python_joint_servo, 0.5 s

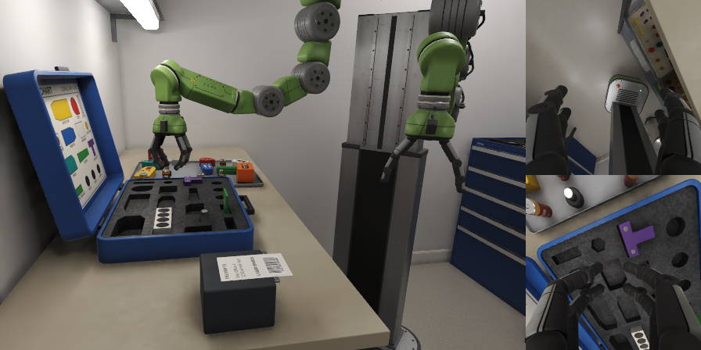R joints 33 4 48 57 127 140 -23, 477 -448 970, 0 1 -100, -46 89 1, 28, tips 18 -22 146, 18 22 146, -18 22 146, -18 -22 146. L joints 6 -48 83 82 70 -159 164, 370 230 1026, 0 0 -100, 19 -98 0, 126, tips 18 74 147, 18 -74 147, -18 -74 147, -18 74 147. Torso joints 815. Base. Camera 1179 376 1225, -79 -55 -26, -58 82 3
right.servo_j([0.569, 0.074, 0.834, 0.990, 2.214, 2.438, -0.410])
right.gripper.move(0.028)
right.move_thumb(0.018, -0.022, 0.146)
right.move_index(0.018, 0.022, 0.146)
right.move_middle(-0.018, 0.022, 0.146)
right.move_ring(-0.018, -0.022, 0.146)
left.servo_j([0.112, -0.840, 1.453, 1.427, 1.216, -2.775, 2.867])
left.gripper.move(0.126)
left.move_thumb(0.018, 0.074, 0.147)
left.move_index(0.018, -0.074, 0.147)
left.move_middle(-0.018, -0.074, 0.147)
left.move_ring(-0.018, 0.074, 0.147)
torso.move(0.815)
base.move(0.000, 0.000, 0.000)

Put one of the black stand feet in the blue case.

right.servo_j([0.818, 0.219, 0.659, 0.923, 2.333, 2.252, -0.376])
right.move_thumb(0.018, -0.021, 0.146)
right.move_index(0.018, 0.021, 0.146)
left.servo_j([0.112, -0.838, 1.452, 1.426, 1.215, -2.775, 2.867])
